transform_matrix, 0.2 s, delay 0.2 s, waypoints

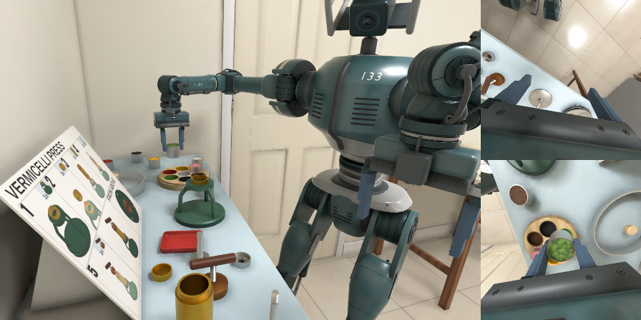R 334 -490 152, -1 1 -100, 96 -30 -1, 47. L 386 262 216, 0 0 -100, 0 100 0, 110. Base. Camera 798 358 417, -65 -70 -31, -74 67 4
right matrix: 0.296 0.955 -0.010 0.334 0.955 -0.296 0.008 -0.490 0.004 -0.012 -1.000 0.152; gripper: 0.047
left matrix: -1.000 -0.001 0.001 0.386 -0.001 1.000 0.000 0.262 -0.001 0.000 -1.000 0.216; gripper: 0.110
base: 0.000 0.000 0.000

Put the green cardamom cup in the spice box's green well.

right matrix: 0.394 0.919 -0.004 0.332 0.919 -0.394 0.001 -0.519 -0.001 -0.004 -1.000 0.080; gripper: 0.038
left matrix: -1.000 -0.001 0.000 0.387 -0.001 1.000 0.000 0.263 0.000 0.000 -1.000 0.215
base: 0.000 0.000 0.001
